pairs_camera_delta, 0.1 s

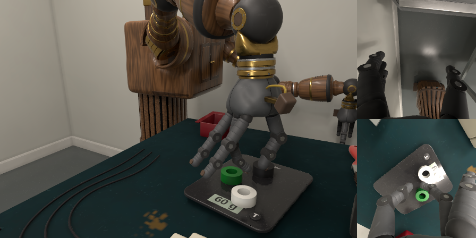R 132 74 467, 5 97 22, -96 11 -26, 14, tips 0 -17 145, 23 98 133, 0 15 147, -23 101 131. L 738 89 1209, 3 95 30, -55 27 -79, 126, tips 0 76 145, 23 -74 147, 0 -74 147, -23 -74 147. Camera 1077, -3 -95 -30

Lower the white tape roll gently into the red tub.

R: position x=-19 y=+8 z=-8 rotation rx=+0.1 ry=+2.9 rz=+0.9 grip=+1 thumb thumb_x=+0 thumb_y=+0 thumb_z=+0 index index_x=+0 index_y=+5 index_z=-5 middle middle_x=+0 middle_y=+0 middle_z=+0 ring ring_x=+0 ring_y=+3 ring_z=-3 | L: position x=+0 y=+0 z=+0
